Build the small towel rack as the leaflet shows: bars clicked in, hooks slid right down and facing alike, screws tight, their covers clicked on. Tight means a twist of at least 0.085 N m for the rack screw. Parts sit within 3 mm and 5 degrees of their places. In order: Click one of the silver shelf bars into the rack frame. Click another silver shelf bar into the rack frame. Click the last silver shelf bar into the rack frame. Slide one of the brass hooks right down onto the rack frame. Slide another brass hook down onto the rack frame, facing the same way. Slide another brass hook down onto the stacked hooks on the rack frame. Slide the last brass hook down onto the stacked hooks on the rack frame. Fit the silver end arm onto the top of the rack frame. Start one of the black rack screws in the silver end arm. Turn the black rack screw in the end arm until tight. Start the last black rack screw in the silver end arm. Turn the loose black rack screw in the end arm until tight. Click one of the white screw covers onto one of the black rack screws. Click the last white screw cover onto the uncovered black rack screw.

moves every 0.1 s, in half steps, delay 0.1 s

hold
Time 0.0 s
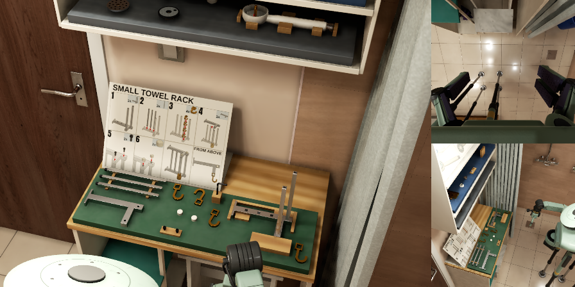C544 R524802426502599514597501477120e531775334

Re506510503
Re516528513
hold
hold
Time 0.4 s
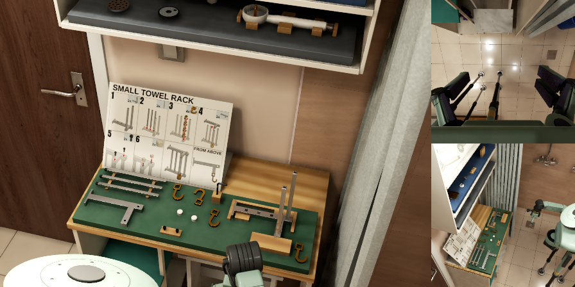C544 R524802426502599514597501477120e532778336

hold
hold
B508497500
B522491500
B537486500
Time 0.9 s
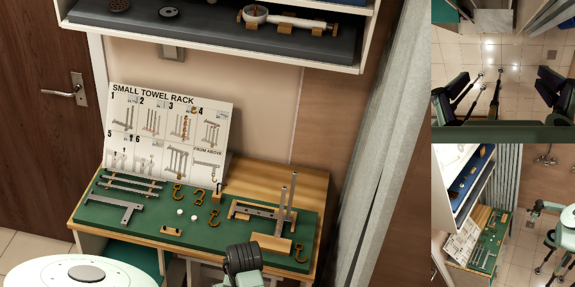C544 R525801427502599514597501477120e533779337

B545482500
B543483500
B533487500
B517494500
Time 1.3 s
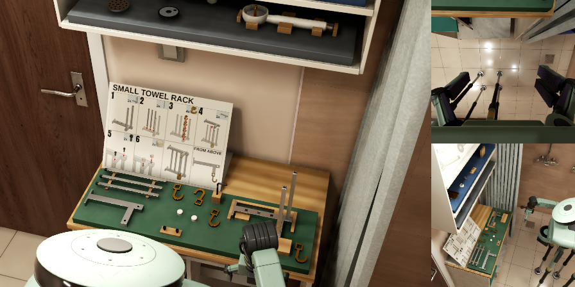C544 R535802442502599514597501477120e543779352

hold
hold
hold
hold
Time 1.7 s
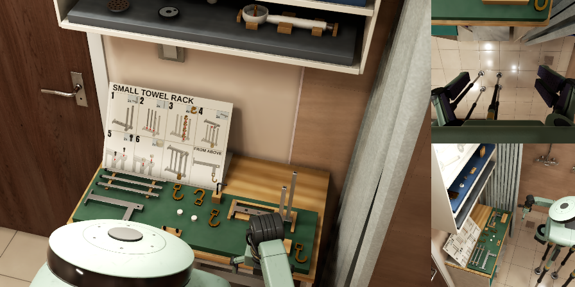C544 R537802446502599514597501477120e546779356

hold
hold
R457482529505480497500e489442504
R413464560511460494500e488404522
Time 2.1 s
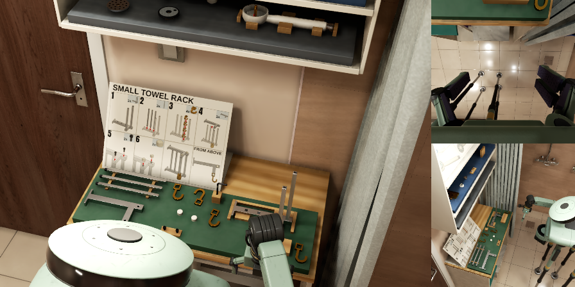C544 R537802446502599514597501477120e546779355

R388452575513450492500e507414554
R388452575513450492500e531450582
R392456573513452492500e541468604
R390456575514452490500
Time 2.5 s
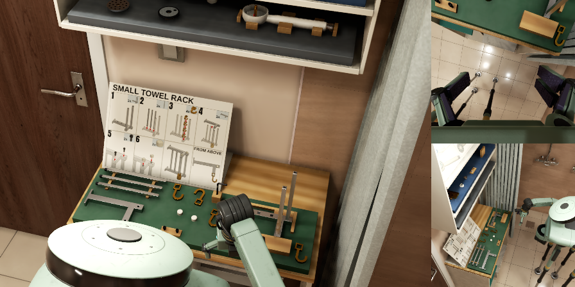C544 R517793459502597522600496508120e547763366

R388454575514452490500
R390454573514452488500e521466641
R390454573516452489500e521488668
R394456574516454489500e506492669
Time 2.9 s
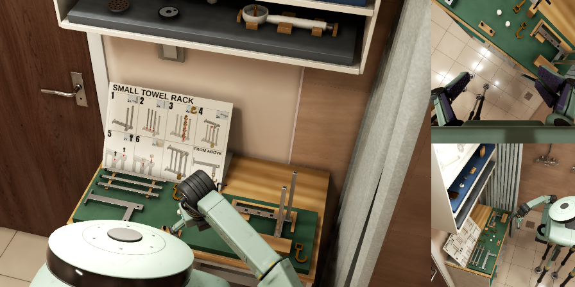C544 R495784474501595531591486540120e552753391

R397456570514456486500e480476655
R404458563513460484500e467474638
R437474540510474489500e475488587
R473490518
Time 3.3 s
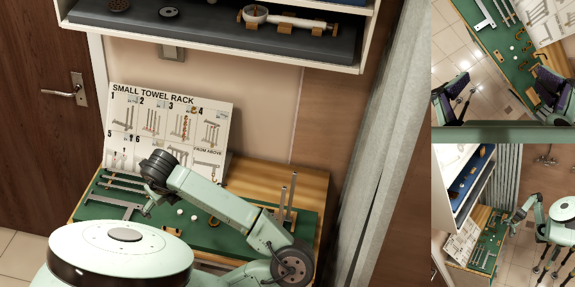C544 R473775488500592540572472564120e549749424

R498498502502498500500
hold
hold
hold
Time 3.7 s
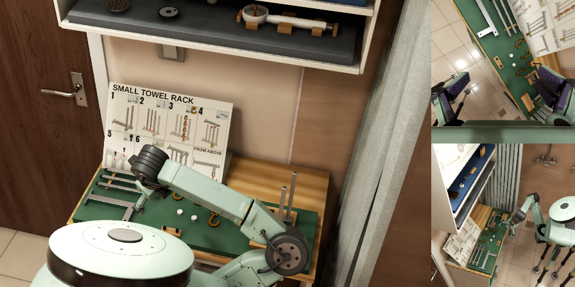C544 R470774490499591542568470567120e548748429

hold
R500500502500502502500
R496500501502506502500e497498506
R492500501502514502500e494496513
R486502500503522505500e488492520
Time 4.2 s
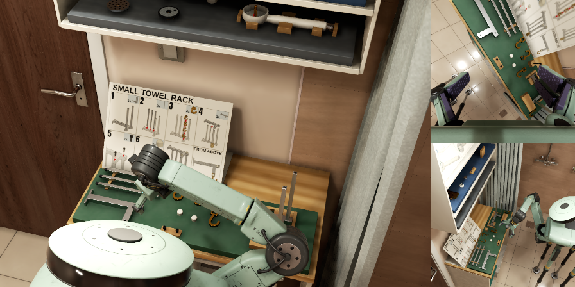C544 R470774491499591542570470565120e548748429

R484502501505530507500e484488522
R480500501507538507500e481486529
R476500500509542510500e476486535
R474498500510544512500e476484536
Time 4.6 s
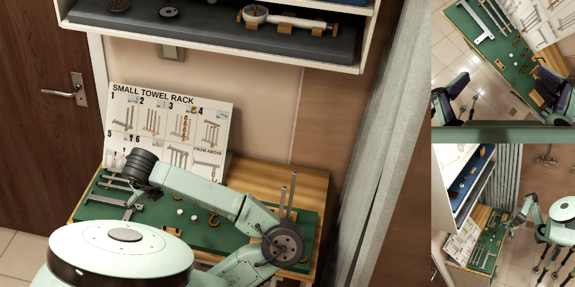C544 R466774491505589545583471548120e545746434

R472498499514546513500e472482536
R472496497516548515500e470482535
R470496497517548517500e470484535
R472492497519544517500e470484532
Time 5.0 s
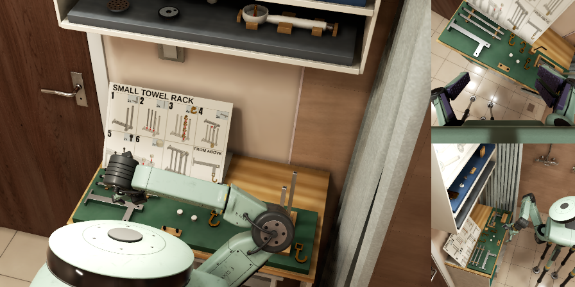C544 R461773490512586550596477516120e539743441

R472492497519542517500e471486530
R476492496519536517500e473488526
R478494496517532517500e476488520
R482494497514524514500e481490515
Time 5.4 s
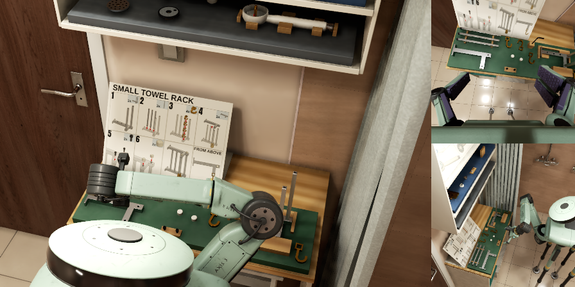C544 R455772490518580557598489484120e532739447

R486496498511518510500e486494512
R492498499507510507500e490498509
R496500499504504503500
hold
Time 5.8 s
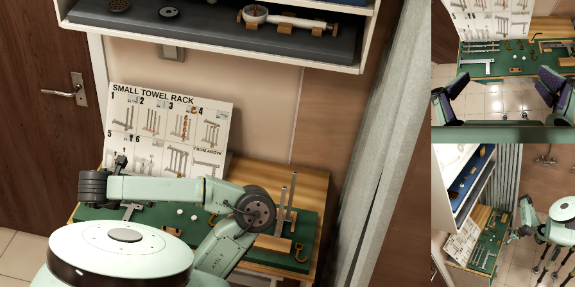C544 R452771489520577561595500469120e529738450

R500500500500500500500
hold
R502498500500500502460
R507466495496488512460
R516422489491470527460
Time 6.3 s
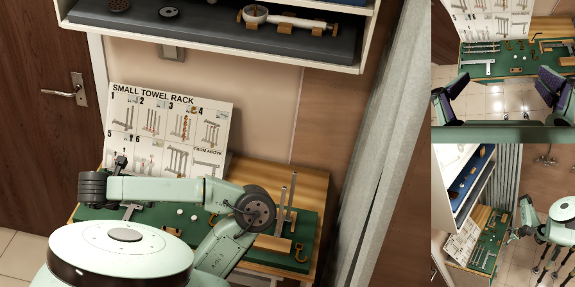C544 R452771489520577561595500469120e529738450

R525392482487458538460e567574485
R528382480487454542460e557560475
R523384482489454541460e539538472
R521380481489454543460
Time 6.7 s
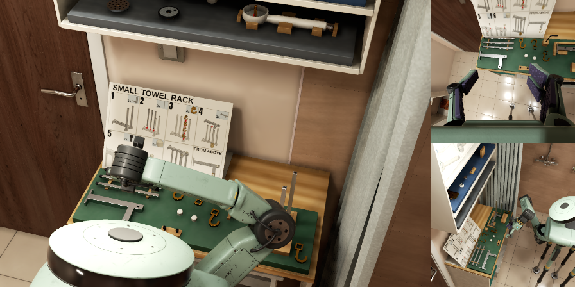C544 R456751486486582556597522493091e541750447

R524380480487454542460
R524380480487454542460e500512512
R524380480487454542460e492500513
R524378478489454543464
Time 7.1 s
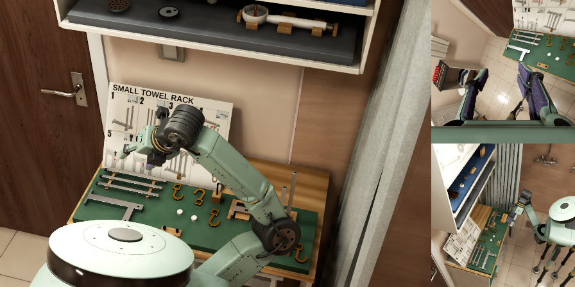C544 R461727482446576537584550520054e543755448

R524380480489454543500
R524380480487454542500
R524380478487454542500
R524378478487454540500
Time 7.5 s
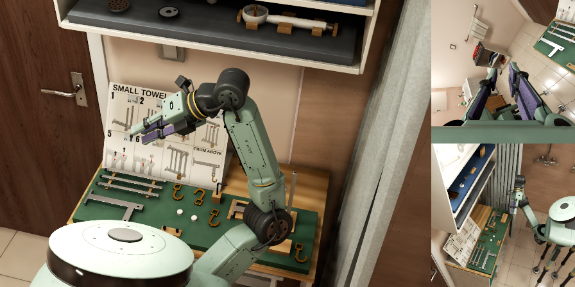C544 R467702477418557508555574538018e538753455

R526378478487454542500
R524378478489454543500
R517412485491466531500
R506456491495484515500
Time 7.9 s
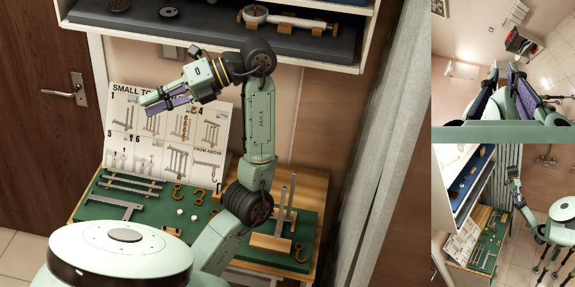C544 R473677473408530475518589543018e525745461

R501484496497494508500
hold
hold
hold
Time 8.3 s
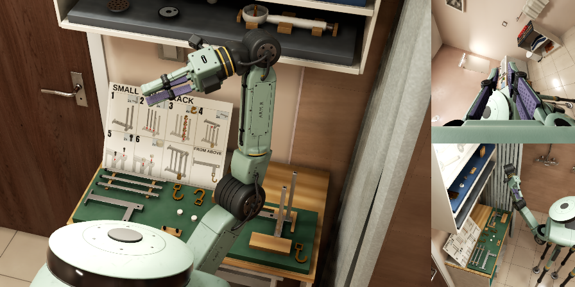C544 R474671472408522468508591541018e522742462

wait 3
R498500498
R495500491502496500500e492502511
R493498483504488501500
R490496476504482503500
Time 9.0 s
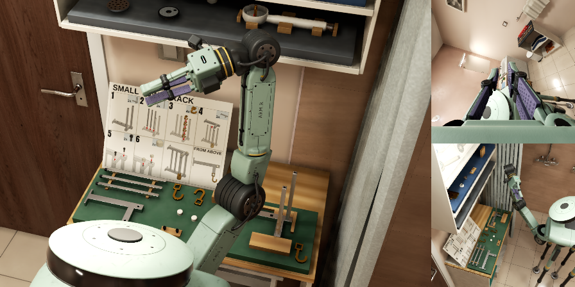C544 R473671471408522467507591542018e521743463

R489494468503478505500
R490496460505474507500
R491496454507470507500e468508531
R494496448509464508500e458508535
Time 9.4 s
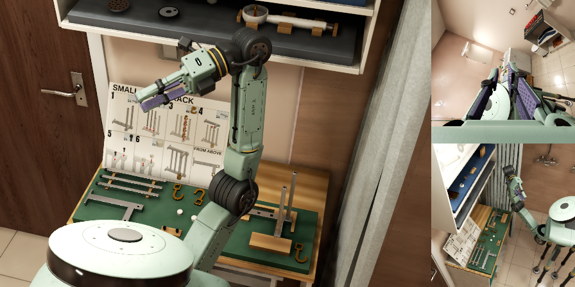C544 R471670464414521454498589545018e518744467

R499498443509458508500e454508535
R508502439509454510500e449510538
R519504436510450512500e443514539
R528508440510446512500e435512538
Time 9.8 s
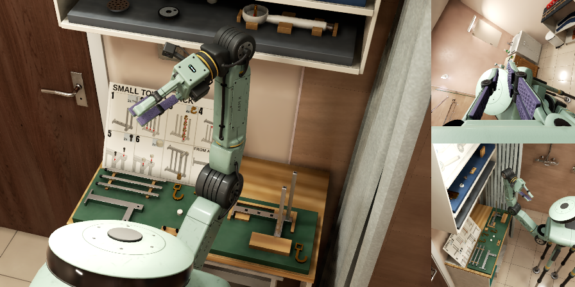C544 R471670453429520433479586547018e509746474

R538514443512442512500e427514536
R549520451512440514500e421516537
R560526459511436516500e413518534
R569534473511434516500e408518529
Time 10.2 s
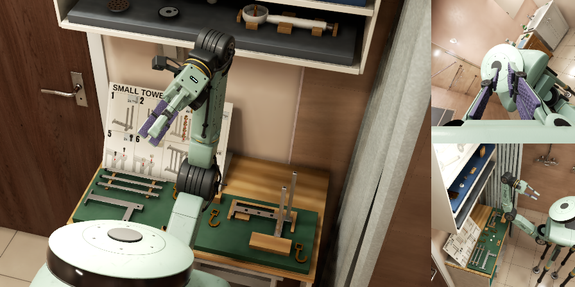C544 R479672441458521412454579541018e494748482

R575542490511434516500e401518524
R578550507513432518500e395518519
R577560525513432520500e391520512
R572570542512432522500e388522506
